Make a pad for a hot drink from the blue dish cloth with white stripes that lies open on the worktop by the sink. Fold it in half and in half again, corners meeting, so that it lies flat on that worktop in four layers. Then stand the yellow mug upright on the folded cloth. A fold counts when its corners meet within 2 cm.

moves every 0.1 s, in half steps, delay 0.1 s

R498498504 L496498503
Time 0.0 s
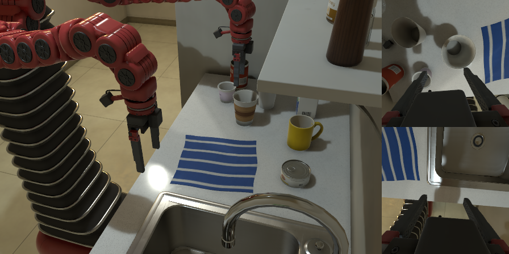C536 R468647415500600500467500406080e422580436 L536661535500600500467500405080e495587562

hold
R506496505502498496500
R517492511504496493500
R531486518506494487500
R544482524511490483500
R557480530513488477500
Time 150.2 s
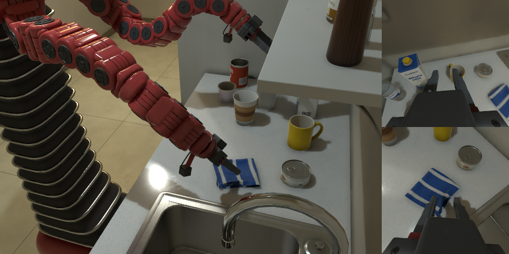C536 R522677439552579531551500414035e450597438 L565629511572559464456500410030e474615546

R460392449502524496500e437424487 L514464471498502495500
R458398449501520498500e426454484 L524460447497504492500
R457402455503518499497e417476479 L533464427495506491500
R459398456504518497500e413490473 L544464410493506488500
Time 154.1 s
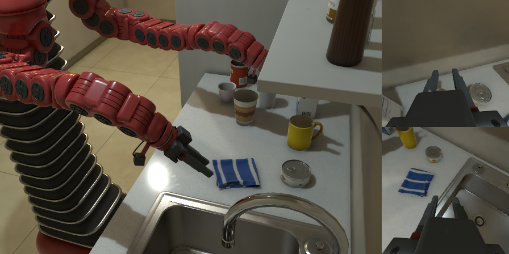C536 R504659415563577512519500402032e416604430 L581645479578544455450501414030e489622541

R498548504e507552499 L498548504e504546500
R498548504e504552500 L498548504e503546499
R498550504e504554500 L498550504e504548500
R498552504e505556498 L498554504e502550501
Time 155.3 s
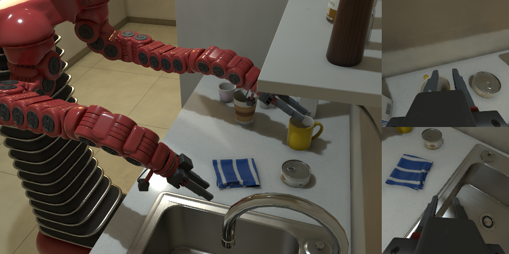C536 R504678415563577512519500402032e416625430 L581665479578544455450501414030e489643541

hold
L496520503498500499500
L496538500
L494550499
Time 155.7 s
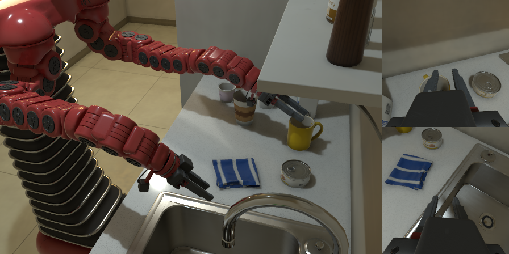C536 R504679415563577512519500402032e416625430 L581666479578544455450500414030e489644541

L496544500
L495538502
L496530503
L497516501
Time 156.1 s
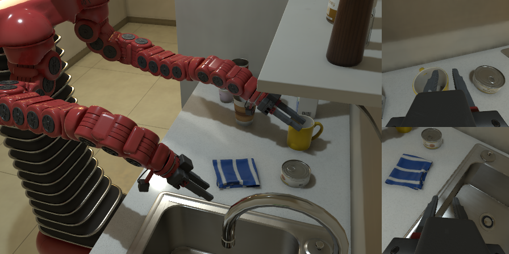C536 R504679415563577512519500402032e416625430 L581674478578544455450500414030e488651540

L499506502
hold
hold
L498496504498500499488
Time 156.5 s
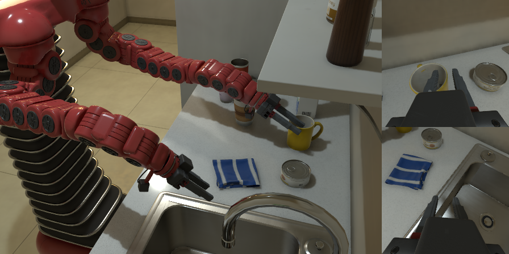C536 R504679415563577512519500402032e416625430 L581677478578544455450500414030e488652540

hold
hold
hold
L499498502500500500491
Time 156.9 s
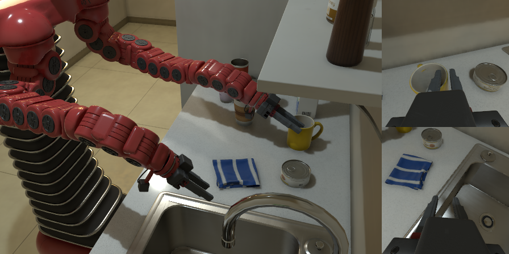C536 R504679415563577512519500402032e416625430 L581677478578543455450500414018e488653540

hold
hold
L496498503500500500497
hold
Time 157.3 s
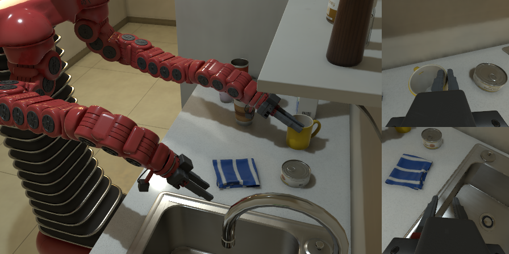C536 R504679415563577512519500402032e416625430 L581677478578543455450500414009e488652540

hold
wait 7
L499490502
L499476502
L497460501
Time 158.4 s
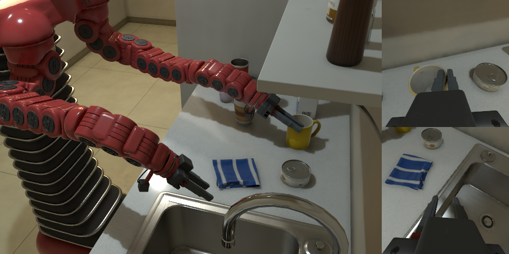C536 R504679415563577512519500402032e416625430 L581677478578544455450500414008e488652540

L498452504
L496460505
L498474504
hold
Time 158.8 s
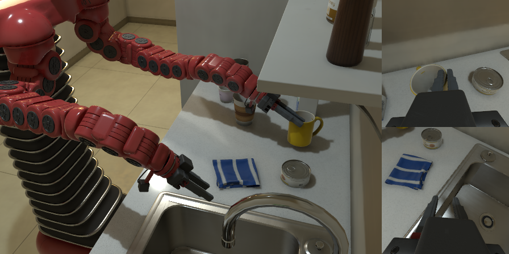C536 R504679415563577512519500402032e416625430 L581671478578544455450500413008e488648540

hold
hold
L496494503
hold
hold
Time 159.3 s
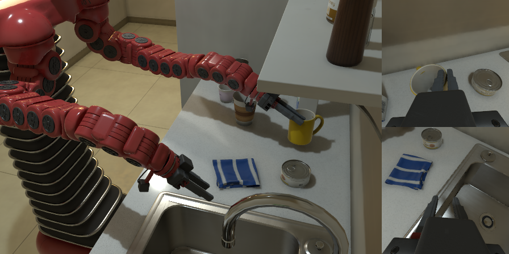C536 R504679415563577512519500402032e416625430 L581670478578544455450499413008e488647540

L496494503
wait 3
L483490494
L466484483501502498500
L445480471
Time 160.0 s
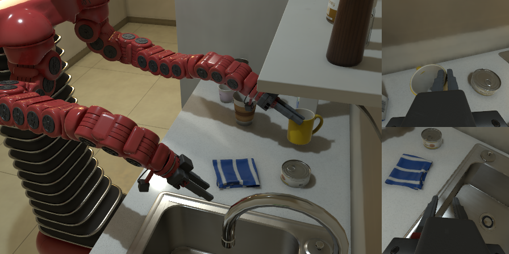C536 R504679415563577512519500402032e416625430 L579669477578544455450499414008e488648540

L434482466
L425478457501500498500
L419488456503500499500
L416490453504502497500
